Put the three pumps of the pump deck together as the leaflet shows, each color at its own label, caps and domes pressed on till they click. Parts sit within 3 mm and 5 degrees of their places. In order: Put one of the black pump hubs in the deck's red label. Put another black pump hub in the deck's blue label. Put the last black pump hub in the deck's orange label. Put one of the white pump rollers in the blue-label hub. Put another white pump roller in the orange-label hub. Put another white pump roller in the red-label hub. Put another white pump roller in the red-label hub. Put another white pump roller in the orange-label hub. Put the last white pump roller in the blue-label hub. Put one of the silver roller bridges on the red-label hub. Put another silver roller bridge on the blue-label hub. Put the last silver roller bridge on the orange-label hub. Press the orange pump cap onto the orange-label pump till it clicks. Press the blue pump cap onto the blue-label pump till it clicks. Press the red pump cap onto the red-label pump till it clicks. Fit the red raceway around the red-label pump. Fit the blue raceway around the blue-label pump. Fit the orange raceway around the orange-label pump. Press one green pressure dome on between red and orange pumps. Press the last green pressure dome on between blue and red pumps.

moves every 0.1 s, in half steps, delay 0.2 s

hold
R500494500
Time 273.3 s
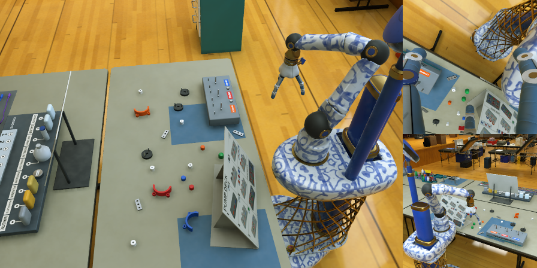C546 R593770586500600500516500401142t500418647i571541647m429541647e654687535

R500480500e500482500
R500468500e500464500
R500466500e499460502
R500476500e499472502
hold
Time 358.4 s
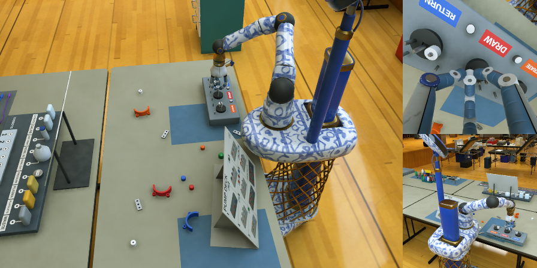C546 R517812640499600499512499401015t500485646i513508646m486508646e591712635

R498518499
R500506500
R501502498500500500500
hold
Rt500505498i491497496m510496495
R502500501t500502500i497499499m503499499
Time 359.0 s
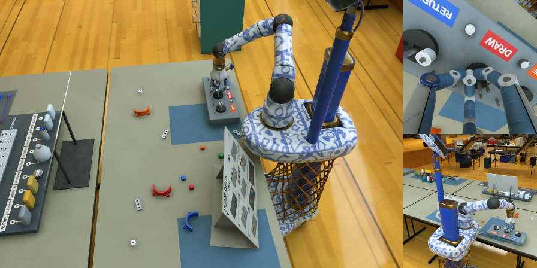C546 R517816640499600499512499401015t500485646i513508646m486508646e590715637

Rt500499500i501500500m499500500
R500500500t500499500i501501500m499500500
Rt500498500i502501500m499501500
Rt500498500i502501500m499501500
Rt500494500i505503500m495503500
Rt500492500i507504500m493504500
Rt500493500i507504500
hold
R500494500t500497500i503502500m498502500
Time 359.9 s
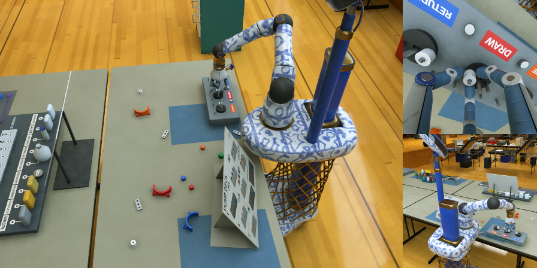C546 R517816640499600499512499401029t500477646i519511646m480511646e590715637

R499476497t500494501i506503501m495503501
R497454486
R486444452t500496500m496502500
R473446418
R464470390
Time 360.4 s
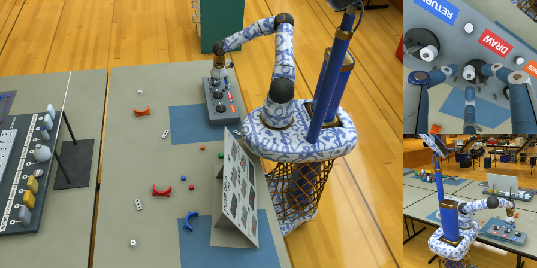C546 R517811639499600499512500401045t500469647i526515647m474515647e591712635

R461492377
R460502371498500499500
R459508373
R463532385498498499500
R470554404
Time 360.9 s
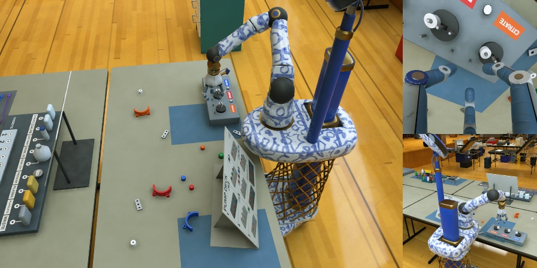C546 R508805611499600500512500401049t500468647i528516647m472516646e578703630

R482560440498500499500
R493552474
R500530493
R501510498
hold
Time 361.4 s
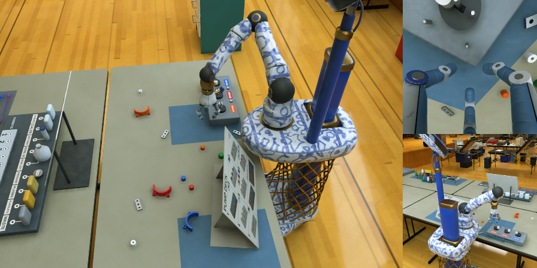C546 R503816591501600500512500401049t500468647i528516647m472516646e558707628

R500500500
hold
B497504500
B492512500
B487521500
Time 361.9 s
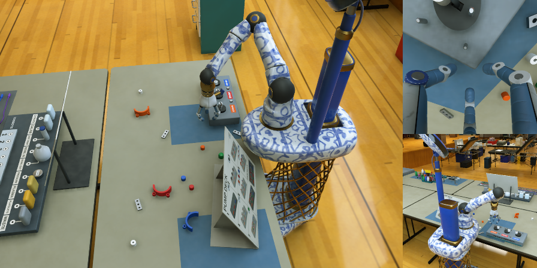C546 R503818590500600500512500401049t500468647i528516647m472516646e557707628

B482527499
B479532499
B477535499
B476536499
B477534499
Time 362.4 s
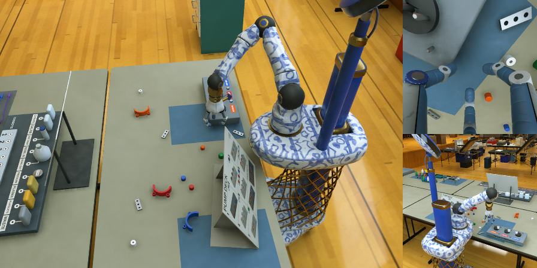C546 R513818579500600499512499401049t500468647i528516647m472516646e566707618

B480531500
B483525500
B489517500
B494508499
hold
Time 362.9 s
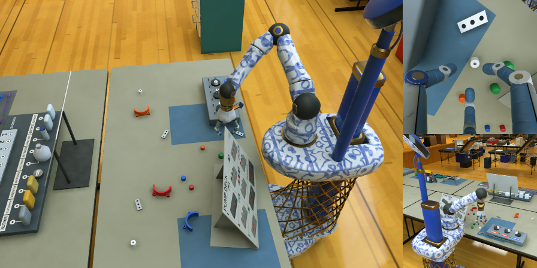C546 R525818564500600500512500401049t500468647i528516647m472516646e579707603

hold
hold
hold
hold
R499514497
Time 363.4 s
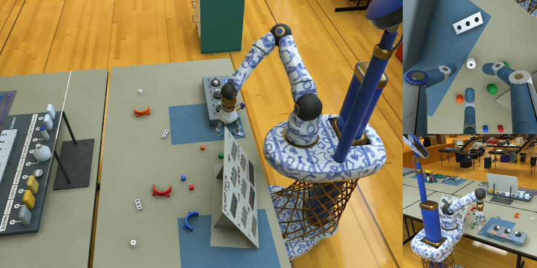C546 R526818563500600500512500401049t500468647i528516647m472516646e581707601

R500530493
R500536493
R501532496502500501500
R501520498
hold
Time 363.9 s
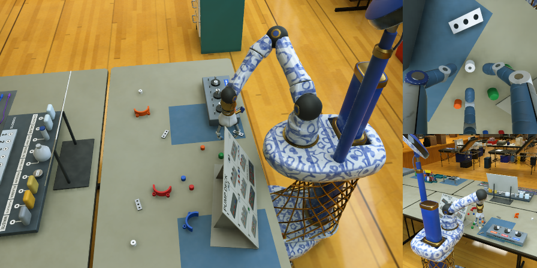C546 R526824562501600500512500401049t500468647i528516647m472516646e578710602

R500500500
hold
R499502502t500503500i497499500m502499500
R499516502t500508500i492496500m507496500
R498528499t500512500i489494500m510494500
R499530497t500512500i489494500m510494500
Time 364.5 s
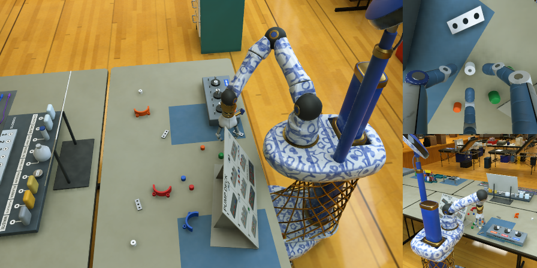C546 R526826562500600500512500401046t500469647i527515647m473515646e576712602

R500526500t500511500i491494500m510494500
R500518500t500503499i495497498m504498499
R500512500t500501500i498499500m501499500
Rt500503499i496498499m503499499
Rt500507498i493496497m508496497
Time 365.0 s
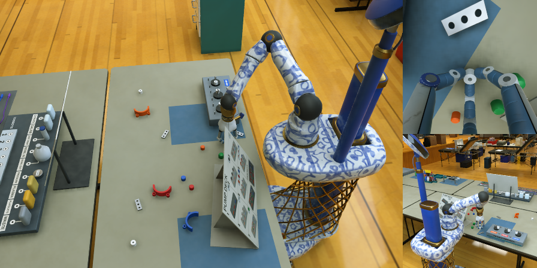C546 R526832562500600500512500401018t500483646i514508646m484509646e573716603

hold
Rt500506497i492495495m508495496
Rt500507497i491494495m508495496
hold
Rm509495496
R500496500500502500500
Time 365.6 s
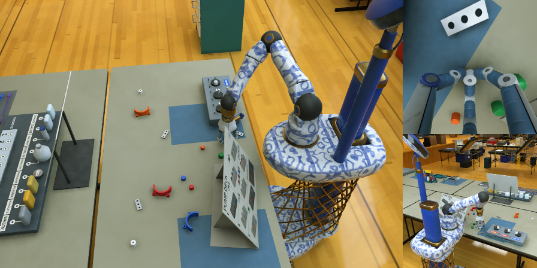C546 R526833562500600500512500401016t500485646i513508646m486508646e572717603

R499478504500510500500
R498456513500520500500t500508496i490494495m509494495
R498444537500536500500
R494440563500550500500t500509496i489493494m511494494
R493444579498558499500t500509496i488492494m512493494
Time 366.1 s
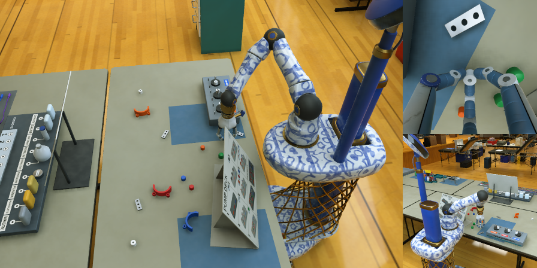C546 R525825566500600500497500400015t500485646i513508646m486508646e577711602

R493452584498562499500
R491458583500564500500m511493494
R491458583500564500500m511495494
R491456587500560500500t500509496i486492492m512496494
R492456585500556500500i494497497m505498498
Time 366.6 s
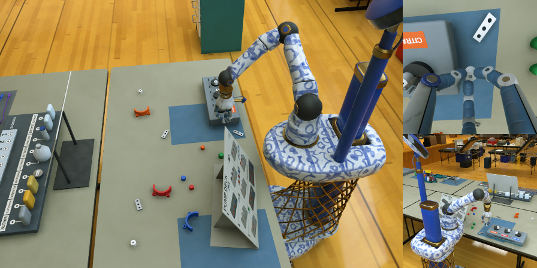C546 R523812587500600500444500417000t500491643i506503643m493503642e590705602

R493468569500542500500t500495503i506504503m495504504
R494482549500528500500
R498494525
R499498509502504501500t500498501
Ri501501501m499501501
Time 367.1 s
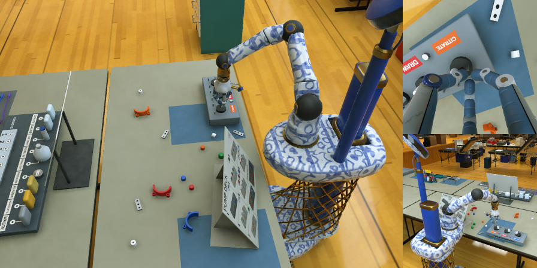C546 R521805603500600499420500440009t500487646i510506645m489506646e593704602

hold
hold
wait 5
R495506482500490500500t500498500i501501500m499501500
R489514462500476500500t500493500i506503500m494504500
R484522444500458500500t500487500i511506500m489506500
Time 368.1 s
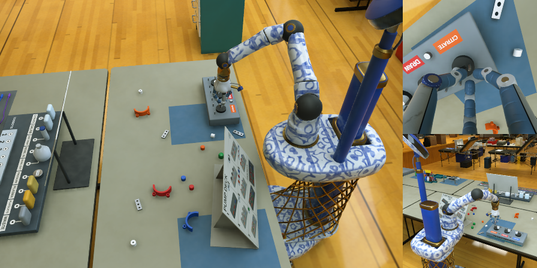C546 R521805603500600500420500440012t500486646i512507647m488507647e593704602

R483526434500446500500t500489500i510506500m490506500
R483528431500440500500t500493500i507504500
R482526433500436500500
R482526433500434500500
R483526434500436500500m499500500
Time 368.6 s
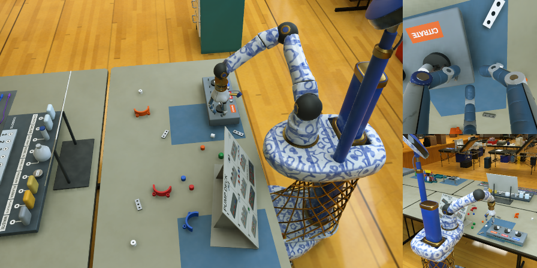C546 R518811589500600500448500415037t500473647i523513647m477513647e587707603

R484532437500440500500
R485538442500444500500
R489542459500456500500
R494540480500470500500
R497526493499484502500
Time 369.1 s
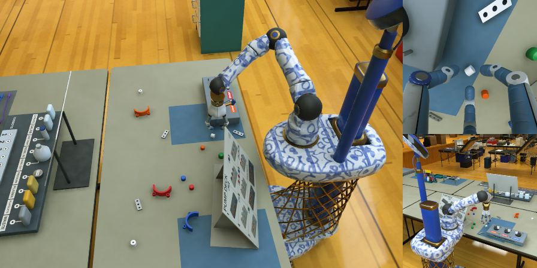C546 R513821571501600500507500400040t500472647i524514647m476514647e574716603

hold
hold
hold
R500510500
R498520499500502500500
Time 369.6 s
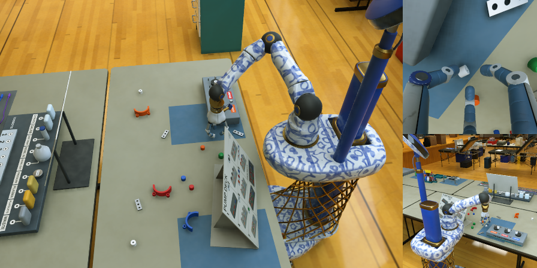C546 R512825569500600499517499401040t500472647i524514647m476514647e573719604

R498524499
R500524500
R500522500
R500518500502502501500
R500516500
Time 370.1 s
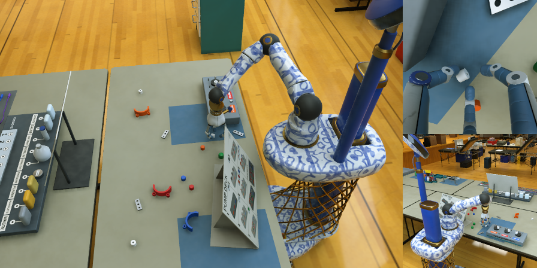C546 R512830569500600499516499401040t500472647i524514647m476514647e570722604

R500512500500500500500
hold
hold
hold
Rt500503501m502499501
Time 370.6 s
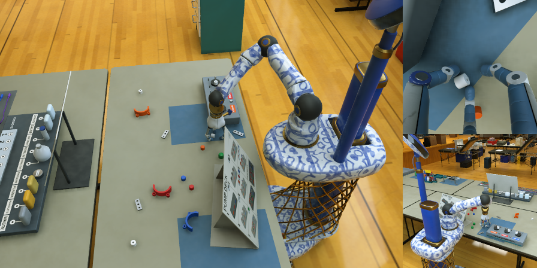C546 R512833569500600500516500401040t500472647i524514646m476514647e569724605

hold
Rt500503500
Rt500505499m502499500
hold
Rm502499500
hold
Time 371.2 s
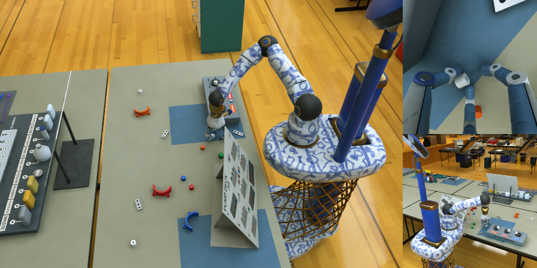C546 R512833569500600500516500401035t500477647i524514646m478513648e569723605

hold
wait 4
R500500500
R500498500
hold
hold
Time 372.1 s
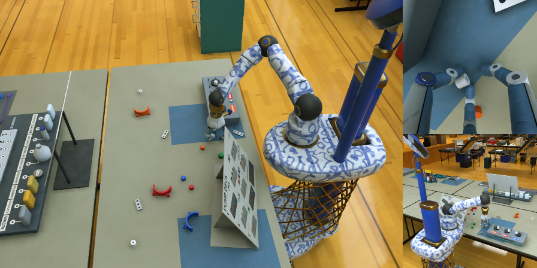C546 R512833569500600500516500401033t500479646i524514646m479512647e569723605

hold
Rm502499500
hold
Rm502499500
Rm502499500
Rm503499500
Rm503498500
Rm503498499
Rm503498499
Rm503498499
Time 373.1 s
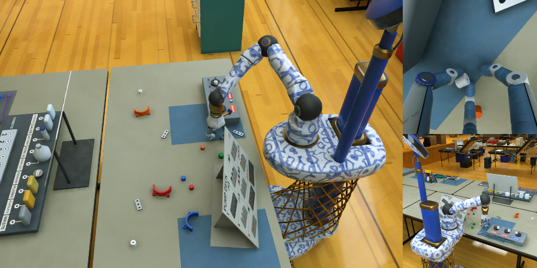C546 R512833569500600500516500401029t500479646i524514646m484510647e569723605

hold
Rm503498499
hold
R500498500500502500500t500501500m502497499
R497488501493508500500t500502500
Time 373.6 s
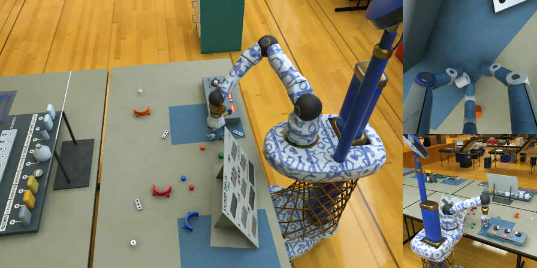C546 R512833569500600500516500401028t500479647i524514646m486509647e569723605

R493476500486518500500
R482470498475532498500
R470470495467542495500
R461482491462546492500e506532513
R456494490459546490500e491532506
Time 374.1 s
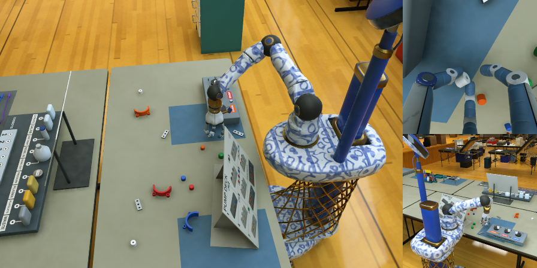C546 R509828569500599487498487401027t500479647i524514646m486508647e573724607

R454500489458546487500e480532501
R455502492459546483500e477534499
R456504490460546481500e472536496
R456504490459544478500e467540493
R454504489460540474500e463550490
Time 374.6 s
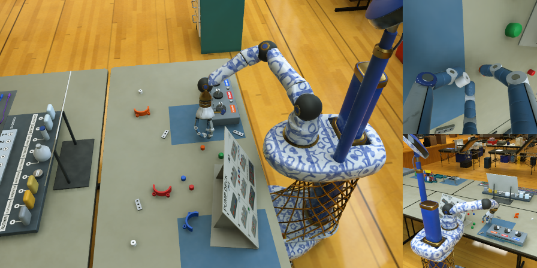C546 R498827565500588453455458421027t500479647i524514646m486508647e570732608

R453504488459538471500e455554485
R451504487460536469500e452554478
R453506488463532469500e445544467
R462510489470522476500e443530460
R474514492481514485500e449514462
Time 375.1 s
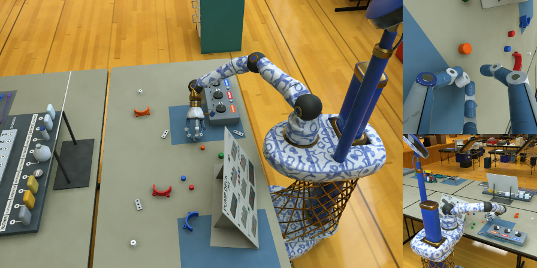C546 R484827561499564423418455464027t500479647i524514646m486508647e556747602

R487516498490508493500e464506471
R495514504e480500482
R499510504
R501506506
R501502506
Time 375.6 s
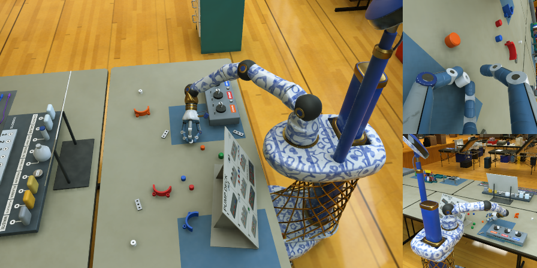C546 R481830560498557418413459473027t500479647i524514646m486508647e548749595

R499502504
R499502504
R499502504e493498493
R501502503
hold
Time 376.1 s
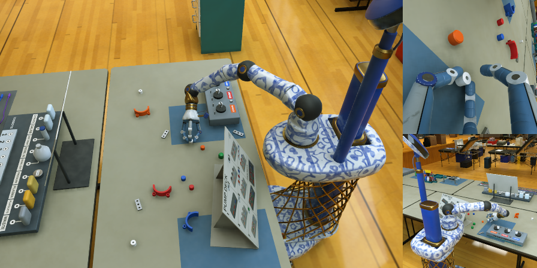C546 R481831562498557418413459474027t500479647i524514646m487508647e548750595

hold
Rt500498499m498501500
hold
Rt500497499
Rt500497499m498501500
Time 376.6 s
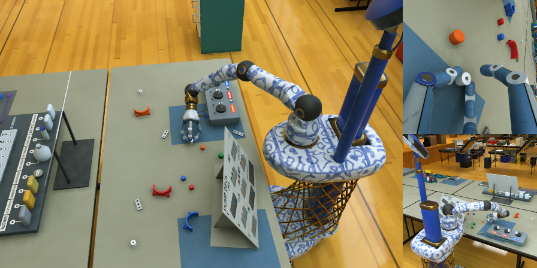C546 R481831562498557418413459474029t500478647i524514646m486509647e547750594

Rt500496500m498501500
Rt500495501m498501500
Rt500495501m498501500
Rm498501500
Rm498501500
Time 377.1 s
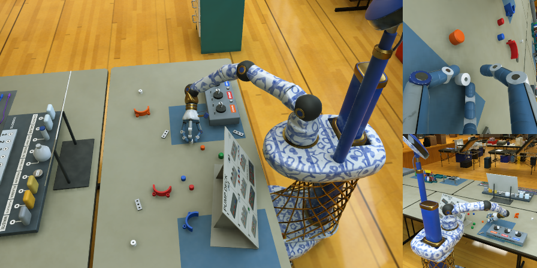C546 R481831562498557418413459474036t500471647i524514646m483511647e547750594

Rt500497500m498501499
Rm498501499
Rt500497500
Rt500499500i503502500m492504500
R500494500t500498501i504502500m492504501
R500488500t500497501
R500480500t500498500i502501500e507490507
R503476499503500499500e512482510
